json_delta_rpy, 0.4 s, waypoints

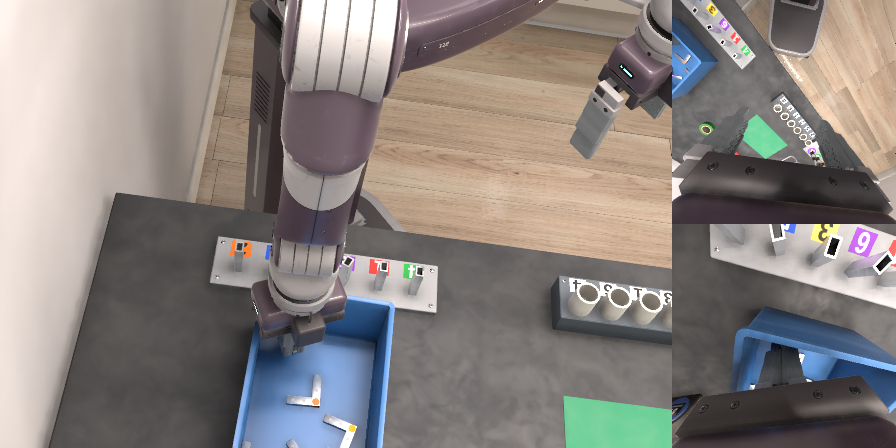R 276 -373 48, 0 0 -100, 28 96 0, 5. L 350 -28 317, 0 0 -100, 0 100 0, 94. Camera 625 -706 1050, -38 40 -84, 58 80 12

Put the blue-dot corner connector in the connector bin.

{"right": {"position": {"x": 0.0, "y": -0.1, "z": 0.4}, "rotation": {"roll": 0.2, "pitch": -0.1, "yaw": -0.4}, "grip": 0.28}, "left": {"position": {"x": 0.2, "y": 0.1, "z": 0.3}, "rotation": {"roll": -0.1, "pitch": -0.1, "yaw": 0.0}}}
